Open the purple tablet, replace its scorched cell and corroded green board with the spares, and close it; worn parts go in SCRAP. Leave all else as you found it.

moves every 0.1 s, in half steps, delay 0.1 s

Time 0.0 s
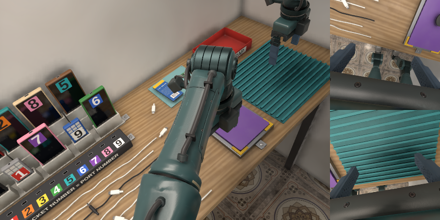C549 R571639412500600500575500567110e643584390 L508626328501600500575500566110e485573257

hold
B502502500
B508507499
B517514497
B526521496
B533527495
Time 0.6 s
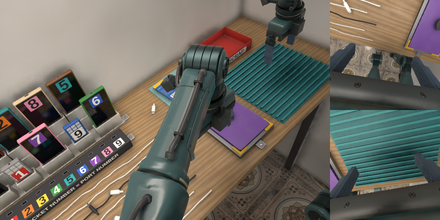C549 R566639413500600500575500566110e639584390 L503625329500600500575500566110e481573258

B538531495
B541534494
B543535494
B543535494
B541533494
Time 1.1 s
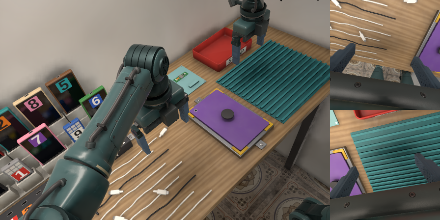C549 R543639418500600500576500565110e617584394 L477626336501600500576500564110e456573265

B537530495
B530525496
B524520497
B516514497
B508507498
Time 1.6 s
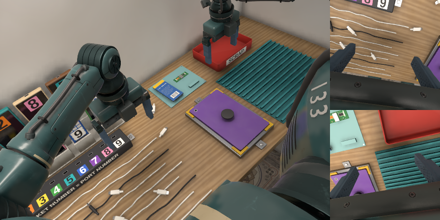C549 R523639422501600500577499563110e594584398 L456626342501600500578499563110e431573272

hold
hold
hold
hold
hold
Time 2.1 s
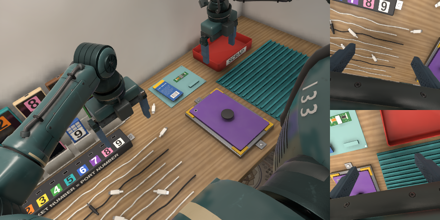C549 R523639422500600500577500563110e594584398 L456626342501600500578500563110e430573272

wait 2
R500508500e500508500 L500508500e500508500
R500524500e500524500 L500524500e500524500
R500540500e500538500 L500540500e500540500
R500544500e500544500 L500544500e500544500
R500538500e500540500 L500538500e500540500
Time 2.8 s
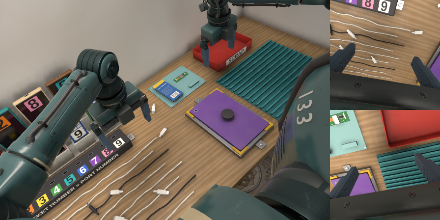C549 R523644422500600500577499563110e594588398 L456630342501600500578500563110e430577272

R500524500e500526500 L500524500e500526500
hold
hold
hold
R500500500
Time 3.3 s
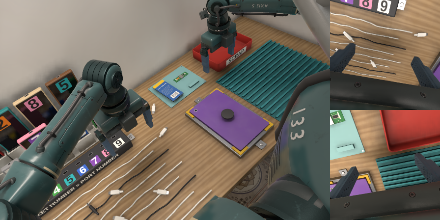C549 R523649422500600500577500563110e594594398 L456636342501600500578500563110e430583272

hold
R499500494500508500500
R500500482500524500500
R501500467500536500500
R501500457500538500500
R500502451500540500500
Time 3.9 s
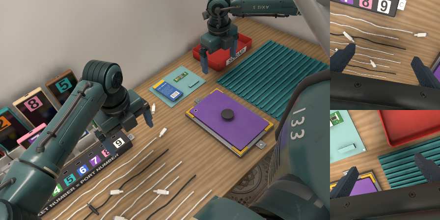C549 R523649418500600501588500548110e595595397 L456636342501600500578500563110e430583272

R499502449500540500500
R499502449498540500460
R501502449498540500460
R500502451500538500460
R500502451500538500460
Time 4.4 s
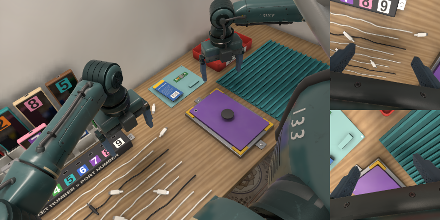C549 R523649406500600500598500518100e597597396 L456636342501600500578500563110e430583272

R500502451498540500464
R498502451498540500500
R498504451500538500500
R499506449500538500500
R501506449500540500500
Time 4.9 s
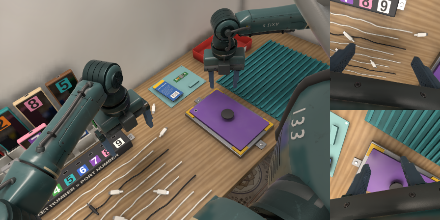C549 R523650392500600500598500480055e597601395 L456636342501600500578500563110e430583272

R500506451498540500500
R500506451498540500500
R500508451500540500500
R501510449500540500500
R498510451500540500500
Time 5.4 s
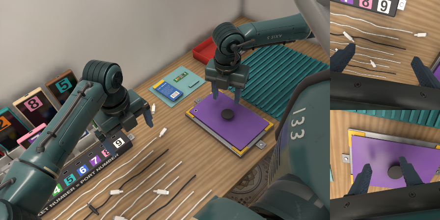C549 R523651380500600500586500450055e596605393 L456636342501600500578500563110e430583272

R499510457500540500500
R499510467500538500500
R500508480498530500500
R500504492500516500500
R500500498
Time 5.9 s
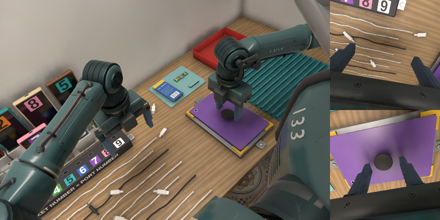C549 R522654370500600500565500424055e594609391 L456636342501600500578500563110e430583272

hold
hold
R501508506
R500518510
R500520508
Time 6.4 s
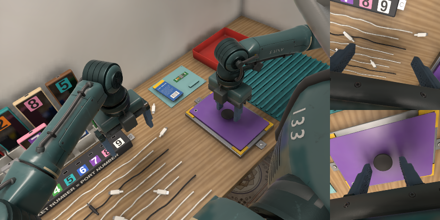C549 R522655371500600500563500423055e594610391 L456636342501600500578500563110e430583272

R499514504
R500510500
R500508500
hold
hold
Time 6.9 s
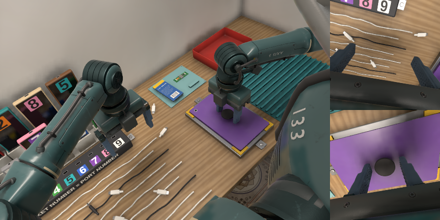C549 R522658372500600500563500423055e594611390 L456636342501600500578500563110e430583272

R500500500502500500460
R500500500502500500460
R500500500500500500460
R500500500500500500460
hold
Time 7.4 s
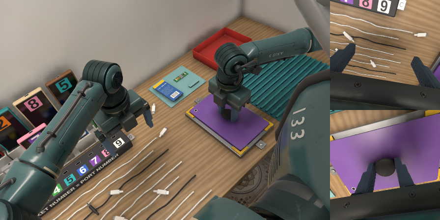C549 R522658372500600501563501423037e594611390 L456636342501600500578500563110e430583272

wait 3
R500492500
R500486500
R500476500
R503468503
R523472517
R543488536498500500500
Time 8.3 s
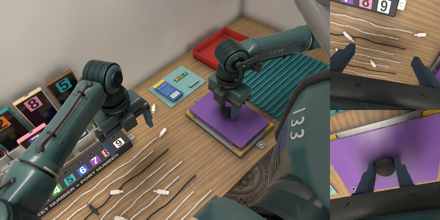C549 R522655372500600501563501423036e594609391 L456635342500600500578500563110e430583272

R564496555
R580500566
R587500572
R590500575
R588500574
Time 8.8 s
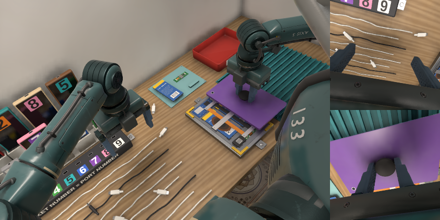C549 R540653386500600500563500423036e614602391 L456636342501600500578500563110e430583272

R588500574
R587500572
R588500574
R590500575
R588500574
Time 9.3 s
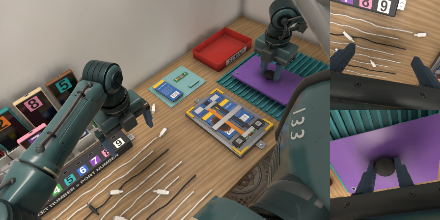C549 R563653405500600500564500423036e635589386 L456636342501600500578500563110e430583272

R586506574
R581512569
R564522553
R542528534
R519520514
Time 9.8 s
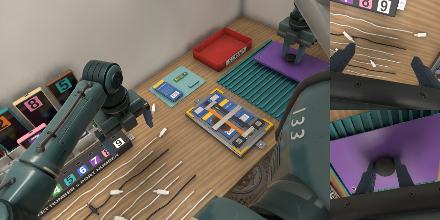C549 R584656422500600500564500423036e644582381 L456636342501600500578500563110e430583272

hold
R500500500
hold
R500502500
R503508497
R504514493
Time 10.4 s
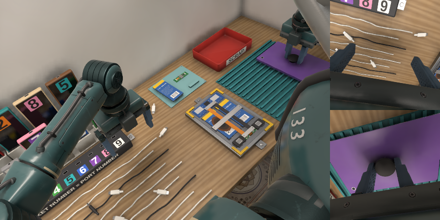C549 R587658424500600500564500423036e644582381 L456636342501600500578500563110e430583272

R503516495
R501514496
R500516498
R500518498500500500518
R500520498
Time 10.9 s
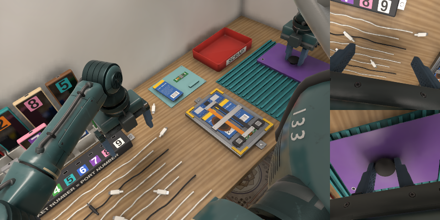C549 R587660424500600501564501423036e644582380 L456636341501600500578499563110e430583272

hold
hold
hold
hold
R503484497501500496500
R500462492503500495500
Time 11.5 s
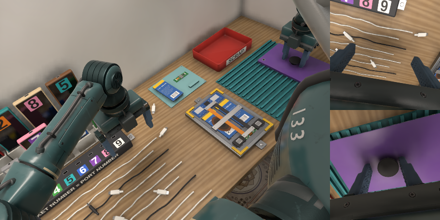C549 R587660424500600501564501423054e644582381 L456636342501600500578500563110e430583272

R470458477507500495500
R441478452505500495500
R421494438505500495500
R418498435505500495473
R418500433505500495500
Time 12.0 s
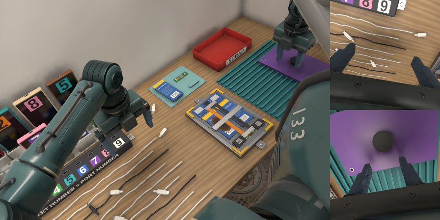C549 R577654415505600505564500423054e641584382 L456636342501600500578500563110e430583272

R418502433503500495500
R418502435504500493500 L500500500
R416502433504500493500
R418504433505500495500
R420504434505500495500
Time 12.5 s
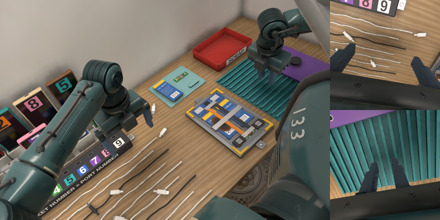C549 R553655396511599509563500423027e620601390 L456636342500600500578500563110e430583272

R418504433505500495500e399540513
R418504435503500495500e392516516
R418508433503500495500e388496517
R422508436505500495500e386482514
R436508447505500495500e402480508
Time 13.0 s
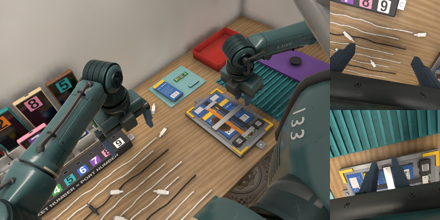C549 R534656381515598513563500423027e598605393 L456636342500600500578500563110e430583272

R455506462503500495500e428480503
R478504481
hold
R500500500500500500500
hold
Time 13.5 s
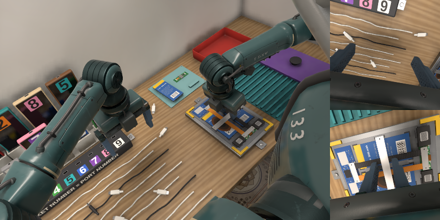C549 R523657373519597516563500423027e582602394 L456636342500600500578500563110e430583272

hold
R498510500
R498518500
R498516500
R500508500
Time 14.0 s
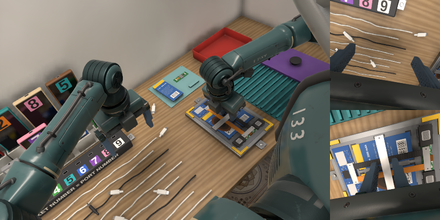C549 R523659373519597516563500423027e581602394 L456636342501600500578500563110e430583272

R500504500
hold
hold
R500502500500500500473
hold
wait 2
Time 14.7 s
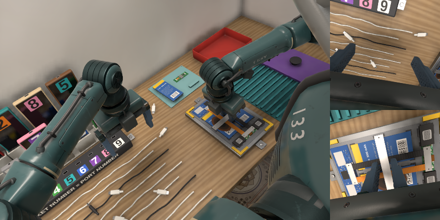C549 R523660372519597516563500423019e581603394 L456636342500600500578500563110e430583272

hold
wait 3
R500494502
R500486500e496482507
R500476500e496472511
R501468504e497468512
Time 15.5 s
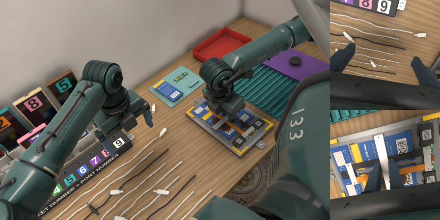C549 R523658372519597516563501423015e581600395 L456636342501600500578500563110e430583272

R508478522
R513488546
R520496570
R526500587
R530500597
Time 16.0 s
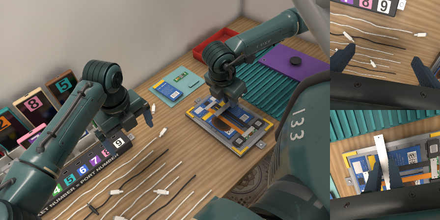C549 R526655383519597516563500423015e586596397 L456636342501600500578500563110e430583272

R530500598
R530500597
R530504598
R529512594
R526518589
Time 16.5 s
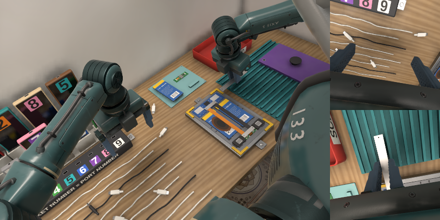C549 R535655409519597515563500423015e597591398 L456636342501600500578500563110e430583272

R521526566
R514532542
R505524515
hold
hold
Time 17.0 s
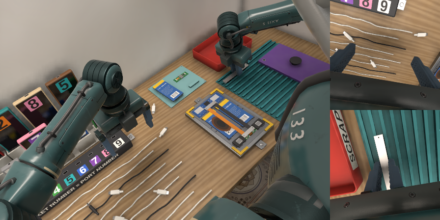C549 R539661421519597516563500423015e600592398 L456636342500600500578500563110e430583272

hold
R497500505
R494502509
R494502507
R497504503500500500512
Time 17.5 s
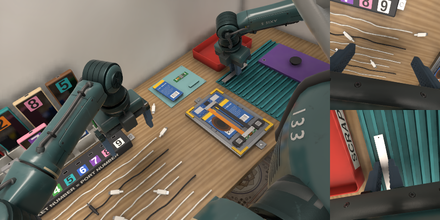C549 R538661422519597516563500423015e599592398 L456636342500600500578500563110e430583272

hold
hold
hold
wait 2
R500488498497500503500
R498478491495500505500
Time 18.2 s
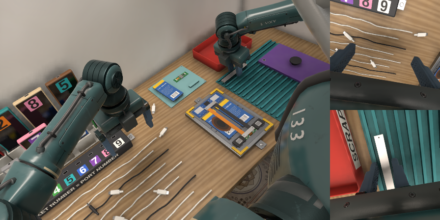C549 R538661422518597515563500423027e599592398 L456636342501600500578500563110e430583272

R495474466494500507500
R490478432494500507500
R487486407494500507500
R484494392495500505497
R485498388495500505500
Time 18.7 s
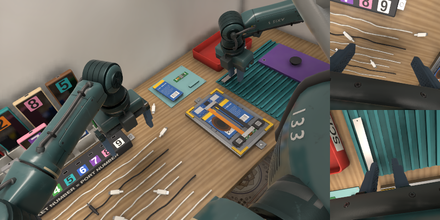C549 R535656407513599511563501423026e602591398 L456636342501600500578500563110e430583272

R484500386494500507500
R485500388492500507500
R484500386492500507500
R484500386495500505500
R485500388495500505500
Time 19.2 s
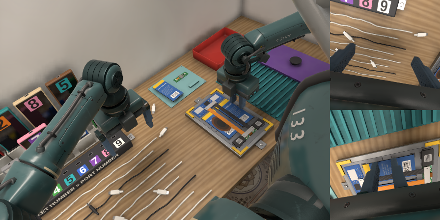C549 R531656378507600507564501423024e599596397 L456636342501600500578500563110e430583272

R483500388492500507500
R484502392492500507500e451524490
R488506414494500507500
R493508439495500505500
R497508469497500503500
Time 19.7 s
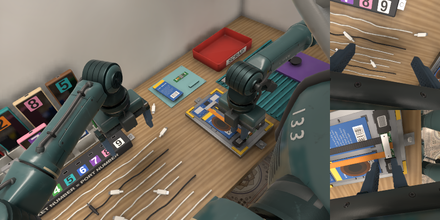C549 R527657352501600502563501423024e588602395 L456636342501600500578500563110e430583272

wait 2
R500500500
hold
R500508500
R500516502
R500514502
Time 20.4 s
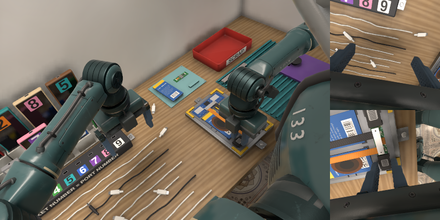C549 R527658349500600501564501423024e586604394 L456636342501600500578500563110e430583272

R500508500
R500504500
hold
R500500500498500502476
hold
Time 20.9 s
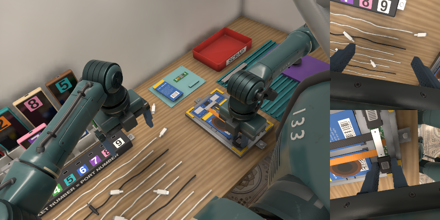C549 R527660349500600501564501423023e587605393 L456636342500600500578500563110e430583272

R500500502500500500500
hold
hold
hold
R500494500
R500486500
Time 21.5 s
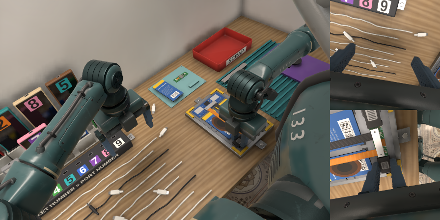C549 R527660349500600501564500423021e587605393 L456636342501600500578500563110e430583272

R500476500
R503474503
R514482519
R530488539
R548494561
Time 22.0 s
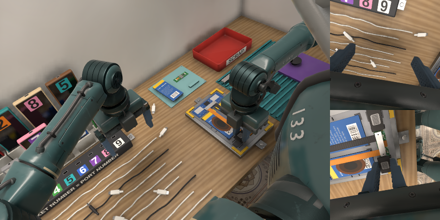C549 R530655353500600501564501423021e592601395 L456636342501600500578500563110e430583272

R558498574
R564500581
R564502581
R564502581
R564502581
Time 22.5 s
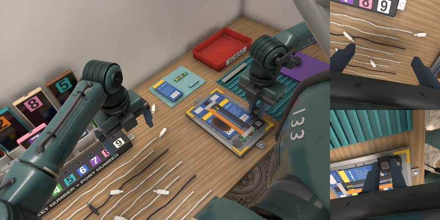C549 R544655371500600500564500423021e613594395 L456636342501600500578500563110e430583272

R564506583
R561514579
R547524559500500498500
R529530535
R513520517
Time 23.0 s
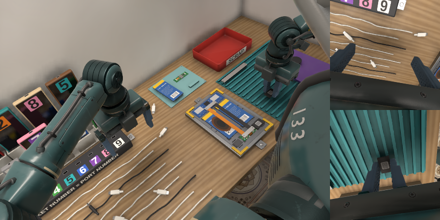C549 R559659390501600500564500423021e631587389 L456636342501600500578500563110e430583272

R505508505
hold
hold
R498506500
R498510498
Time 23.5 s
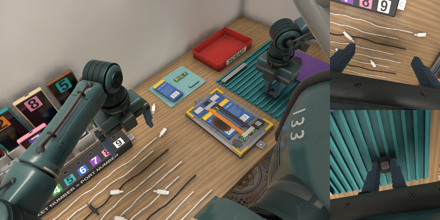C549 R560661391501600501564500423021e632587388 L456636342501600500578500563110e430583272

R500512498
R500508500502500500510
R500504502500500500506
R500504502500500500500
hold
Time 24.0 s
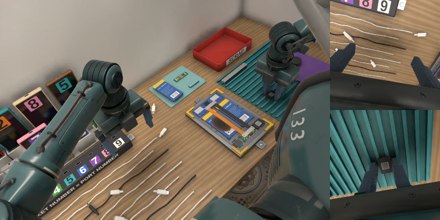C549 R560663391501600500564500423027e632587388 L456636342501600500578500563110e430583272

hold
hold
R500490500
R497480495
R485472474
R472472451
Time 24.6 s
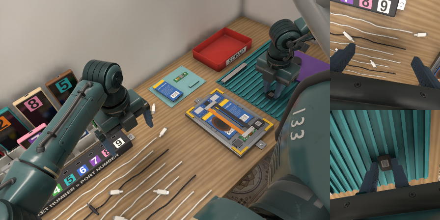C549 R559659389501600501564500423027e631587389 L456636342500600500578500563110e430583272

R459480432500500502500e459510518
R452490420500500502497
R449496415
R451500416
R459506432
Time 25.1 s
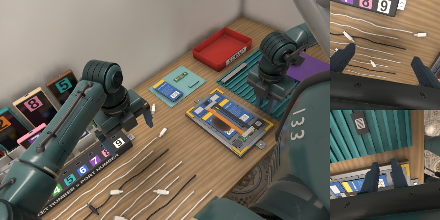C549 R548656371500600501564501423024e621591393 L456636342500600500578500563110e430583272

R472510451
R485506476
R495502493
hold
hold
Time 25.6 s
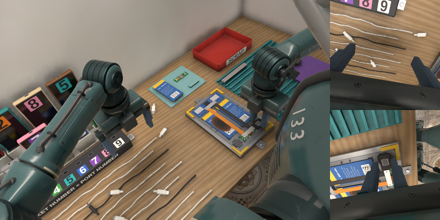C549 R543658363500600501564501423024e610597394 L456636342500600500578500563110e430583272

hold
R500508500
R502516500
R502516500
R500510500
hold
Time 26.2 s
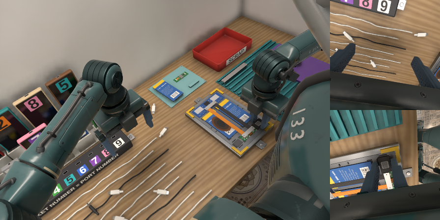C549 R543660363500600501564501423024e611598394 L456636342501600500578500563110e430583272

hold
R500502500500500500476
hold
hold
hold
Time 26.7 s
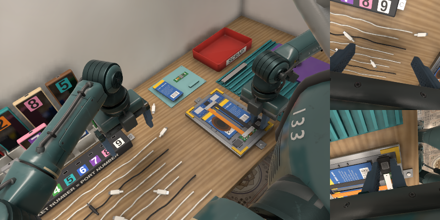C549 R543660363500600501564501423021e611598394 L456636342501600500578500563110e430583272

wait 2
R500494500
R500486500
R500476500
R502470502
R506482518
R513488535
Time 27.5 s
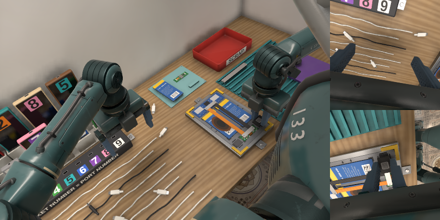C549 R543656363500600501564501423021e611597394 L456636342501600500578500563110e430583272

R523494556
R528500569
R531508574
R528516569
R522524552
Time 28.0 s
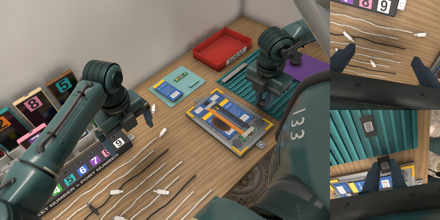C549 R550656379500600501564501423021e622591393 L456636342501600500578500563110e430583272

R512528529
R506520511
hold
hold
hold
R498506500
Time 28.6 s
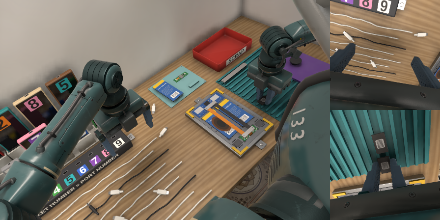C549 R552660385500600501564501423021e625590391 L456636342501600500578500563110e430583272

R498510500
R500510500
R500508500500500500510
R500504500500500500506
hold
